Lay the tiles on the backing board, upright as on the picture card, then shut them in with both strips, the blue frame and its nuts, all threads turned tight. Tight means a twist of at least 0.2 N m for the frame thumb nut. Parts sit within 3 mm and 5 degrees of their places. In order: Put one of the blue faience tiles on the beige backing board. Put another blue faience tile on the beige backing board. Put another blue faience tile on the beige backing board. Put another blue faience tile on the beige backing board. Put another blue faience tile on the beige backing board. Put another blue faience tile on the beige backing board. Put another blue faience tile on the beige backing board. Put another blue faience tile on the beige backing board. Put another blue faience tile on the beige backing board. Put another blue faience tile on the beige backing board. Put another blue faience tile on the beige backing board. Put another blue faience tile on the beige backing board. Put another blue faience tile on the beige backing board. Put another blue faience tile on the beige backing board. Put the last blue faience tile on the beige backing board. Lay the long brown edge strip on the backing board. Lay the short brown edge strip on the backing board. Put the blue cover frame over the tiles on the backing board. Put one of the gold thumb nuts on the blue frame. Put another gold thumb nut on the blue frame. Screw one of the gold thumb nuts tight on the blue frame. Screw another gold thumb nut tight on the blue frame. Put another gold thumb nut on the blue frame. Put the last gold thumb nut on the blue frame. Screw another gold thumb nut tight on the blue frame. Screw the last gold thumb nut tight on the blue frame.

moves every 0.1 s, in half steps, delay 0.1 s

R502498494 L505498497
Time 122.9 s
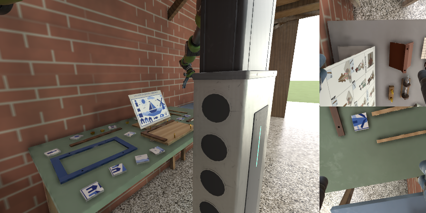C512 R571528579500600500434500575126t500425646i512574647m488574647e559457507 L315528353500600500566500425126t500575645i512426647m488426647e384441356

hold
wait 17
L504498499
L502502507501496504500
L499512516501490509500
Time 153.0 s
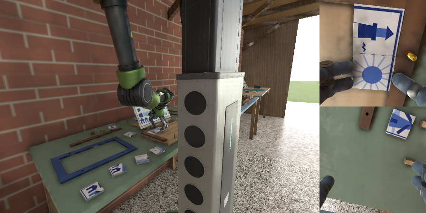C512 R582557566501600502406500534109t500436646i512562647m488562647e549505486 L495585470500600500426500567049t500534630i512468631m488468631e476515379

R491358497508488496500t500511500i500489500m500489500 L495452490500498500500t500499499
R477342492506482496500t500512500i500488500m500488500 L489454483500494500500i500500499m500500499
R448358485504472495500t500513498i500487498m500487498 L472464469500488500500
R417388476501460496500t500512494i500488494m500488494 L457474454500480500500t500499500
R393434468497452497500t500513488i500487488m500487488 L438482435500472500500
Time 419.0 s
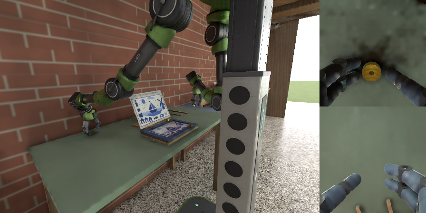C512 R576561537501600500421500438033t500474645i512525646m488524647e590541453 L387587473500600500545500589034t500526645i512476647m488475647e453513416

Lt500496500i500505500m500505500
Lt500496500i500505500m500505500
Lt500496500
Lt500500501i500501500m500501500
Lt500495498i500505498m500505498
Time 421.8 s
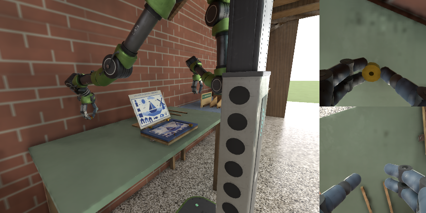C512 R576532537501600500421500438033t500474645i512525646m488524647e590513454 L387558473500600500545500589017t500518644i512484646m488484646e453486416

R501452498e499452504 L503448499t500493498e497448501
R501450498e499452504 L503448499e497448501
R501452498e499452504 L503450499e497448503
R503450499e499452504 L503450499t500493498i500506498e497448503
R503452499e499452504 L503450499e497448503
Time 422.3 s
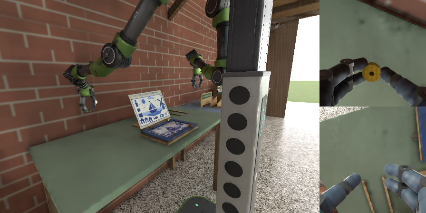C512 R576522537501600500421500438033t500474645i512525646m488524647e590504454 L387548473500600500545500589017t500518645i512484646m488484646e453477416

R503452499e499452504 L503450499e497448503
R503456499e499452502 L503454499t500494498i500505498m500506498e497448503
R503466499e501452496 L503464499e494446504
R503478499e501466498 L503476499m500505498e494460504
hold
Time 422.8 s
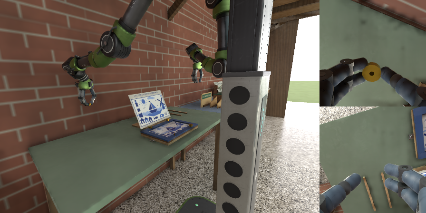C512 R576512537501600500421500438033t500474645i512525646m488524647e590493453 L387538473500600500545500589017t500518645i512484646m488484646e453466416

hold
hold
R498500499498498499500t500498500i500501500m500502500 L507498498
R494504498498494499500 L516500495500498500500t500493498i500506498m500507498
R485512493499486497500 L544508488
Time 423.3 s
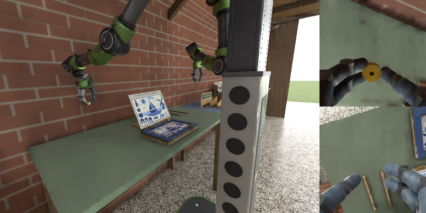C512 R576511537501600499422500438033t500474645i512525647m488524647e590491453 L387537473500600500545500589017t500518645i512484646m488484646e453464416

R475524487497478497500i500501500 L574516481500496500500
R459538478496466499500 L609526472500496500500
R447552469494456500500 L630530464500494500500
R434564465494446500500 L644534460500494500500
R425572460495440503500 L648536462500494500500
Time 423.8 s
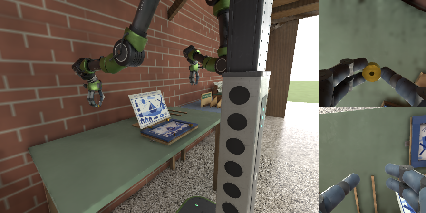C512 R567519533504600496439499421036t500473645i512526647m488526647e595490449 L408542468500600500542500591017t500518645i512484646m488484646e478483405

R421574458497436503500 L648538462500494500500t500494498i500505498m500505498
R422576457496434505500 L646538461500494500500
R422574457498434506500 L646538461501494498500
R422576457498434506500 L646538461501494498500
R421576454500434506500 L648538462501494498500
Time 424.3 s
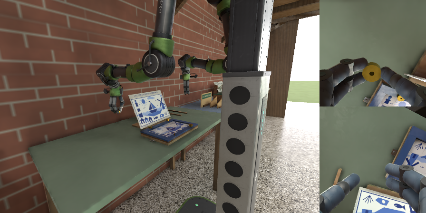C512 R550535525505600495481496402036t500473645i512526647m488526647e602488447 L439550460499600500538500593017t500518645i512484646m488484646e501491391

R421576454499434508500 L648538462500494500500t500493498i500506498m500506498
R421574454500434506500 L648536462500494500500
R422574455500436506500 L647536459500494500500
R421574454502436507500 L647538459501494498500
R422574455503436505500 L647538459501494498500
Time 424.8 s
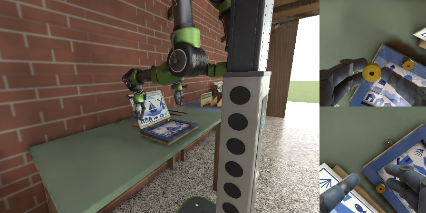C512 R532552515504600497533496406036t500473645i512526647m488526647e606488451 L473559451499600500533501594017t500518645i512484646m488484646e523490370

R426570458503440505500 L646538461
R433566462501446504500 L642538462501496498500
R445556471501456504500 L630538464503494499500
R458544480501468503500 L614536469
R473530487501478503500 L584534478
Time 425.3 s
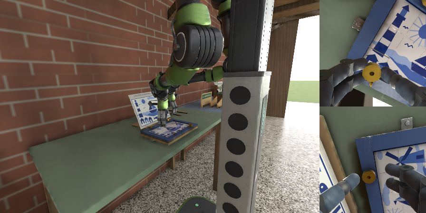C512 R516568506503600500571498430036t500473645i512526647m488526647e602490457 L505568442499600499529501596017t500518645i512484646m488484646e521484347

R487520494499486504500 L554532489501498498500
R496512499 L527524494
R499504502497496503500 L513514500
R500500500
hold
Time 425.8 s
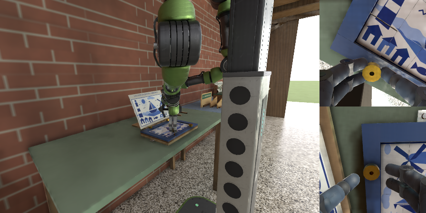C512 R512573504501600500578499438036t500473645i512526647m488526647e600490458 L517574439500600500527500596017t500518645i512484646m488484646e510483344

L501500498
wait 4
R502500501
hold
L500500500
hold
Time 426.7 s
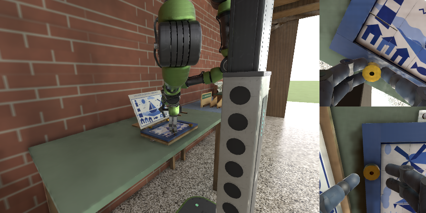C512 R512573504500600499579499438036t500473645i512526647m488526647e600490458 L517575439500600500528500596017t500518645i512484646m488484646e510483344

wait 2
R499502502 L503500499
R499508502 L503502499
R497518501 L503502499500498500500
R497526501 L503502499
R497524501 L501504498
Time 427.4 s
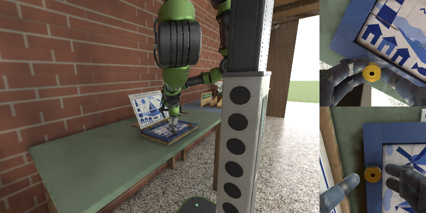C512 R512576504500600499579499438036t500473645i512526647m488526647e599490459 L518575439500600500527500596017t500518645i512484646m488484646e510483344

R500518500t500504500i500496500m500496500 L501506498
Rt500505500i500495500m500495500 L502506501
R503504499t500505500i500495500m500495500
Rt500505500i500495500m500495500 L502502501
Rt500505500i500495500m500495500 L498502499
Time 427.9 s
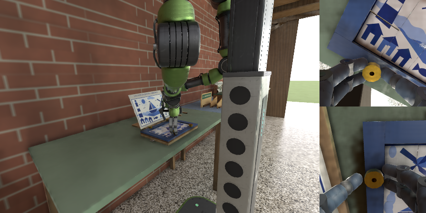C512 R512579504501600499579499438027t500477645i512522647m488522647e597491459 L518576439500600500527500596017t500518645i512484646m488484646e510483344

Rt500508497i500494498m500494498
Rt500502500i500497500m500497500 L499500497
Rt500504499i500497499m500497499 L503500497t500494498i500505499
Rt500509497i500493498m500493498
Rt500514494i500490496m500490496 L503502499
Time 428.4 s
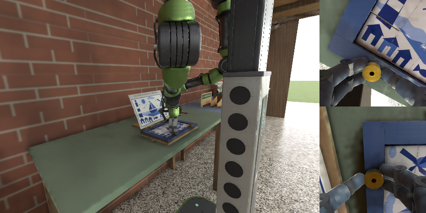C512 R512579505501600499579499438019t500481645i512518646m488517646e597491459 L517577439500600500527500596017t500518645i512484646m488484646e510483344

Rt500512495i500491497m500491497 L502506501
Rt500510497i500492498m500492498 L502508501
R503498499500504500500t500512496i500491497m500491497 L500508500500504500500t500495498
R503498499500524500500t500521491i500484494m500484494 L501506498500524500500i500504498
R503498499500548500500t500524488i500481492m500481492 L501502498500546500500m500505498
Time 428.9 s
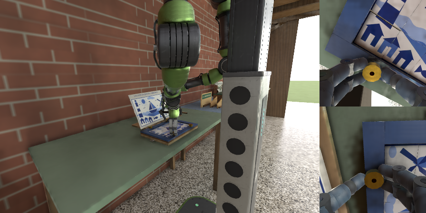C512 R512579505501600499578499437016t500483645i512516646m488516646e597491459 L517578439500600500529500596018t500519645i512484646m488484646e510483345

R502498501500562500500i500482493 L503502499500562500500t500494498
R502498501503572499500t500523489i500483493m500483493 L502502501500574500500t500491497i500505498m500506498
R503498499503594499500t500521490i500484493 L503502499500594500500t500490497i500506498m500507498
R503498499503616499500i500484494 L503500499500616500500t500489496i500507497m500508497
R503498499503628499500i500485494m500484494 L503500499501628498500
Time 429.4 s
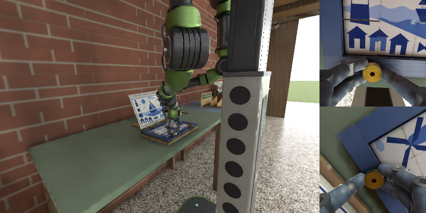C512 R512579505501600499530499405015t500483644i512515646m488515646e594491462 L518579439499600500576501565017t500519644i512485646m488485645e516485349

R503498499501632498500t500521491 L503500499499632497500
R501496498501634498500 L503500499498634499500
R501496498501634498500 L503500499498634499500t500489497i500508498m500509497
R501498498501634498500 L503500499498634499500t500489496i500509497
R501498498501632498500 L501500498496634501500m500510496
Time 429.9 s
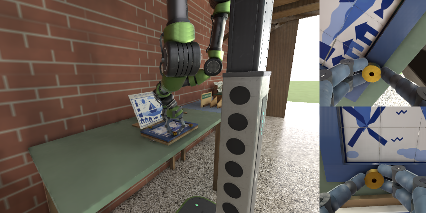C512 R512579505500600500432499427015t500483644i512515646m488515646e579491467 L518579439500600501594501466016t500518644i512485646m488484645e515489364

R501496498501632498500t500520491m500485494 L500500500497634501500
R501496498499632497500 L500500500497634501500
R501498498498634499500t500519492i500486495 L501500498501632503500t500490497i500508498m500509497
R501498498498634499500 L501500498503632503500
R498496499500634500500 L501500498499634502500
